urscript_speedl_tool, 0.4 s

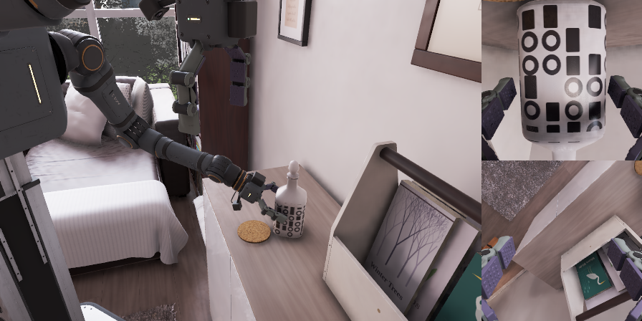R -30 148 398, 0 100 0, 47 0 88, 106. L 140 568 774, 87 46 -20, 23 0 97, 105. Camera 643, 0 47 88, 100 -1 0

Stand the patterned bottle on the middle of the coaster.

speedl(in_tool([0.000, 0.000, 0.000, 0.00, 0.00, 0.00]), a=5) # right
rq_move(0) # right
speedl(in_tool([-0.010, 0.000, 0.020, 0.00, 0.00, 0.00]), a=5) # left
rq_move(1) # left
